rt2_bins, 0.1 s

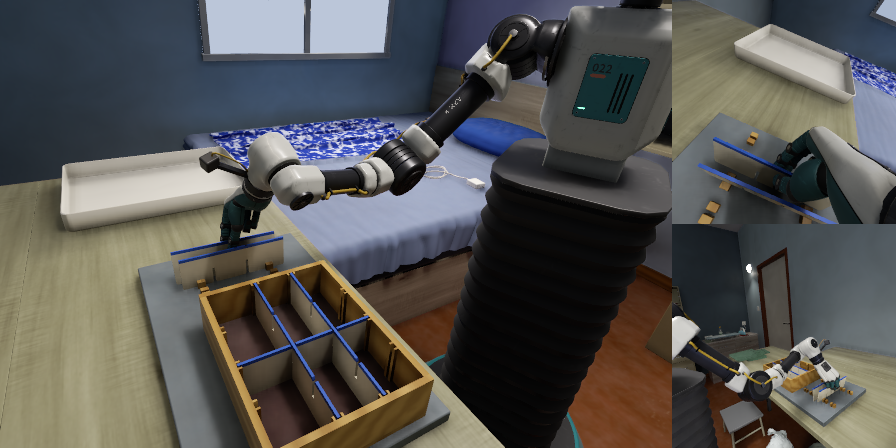R 495 -536 75, 33 1 -94, -46 -87 -18, 1, tips 15 38 125, 24 54 126, 6 55 126, -10 40 66, -21 39 60. Base. Camera 951 7 512, -74 -47 -48, -56 82 5

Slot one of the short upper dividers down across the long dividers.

0 128 128 133 128 128 128 254 129 133 126 127 126 126 128 127 127 128 128 127 128 128 127 128 128 128
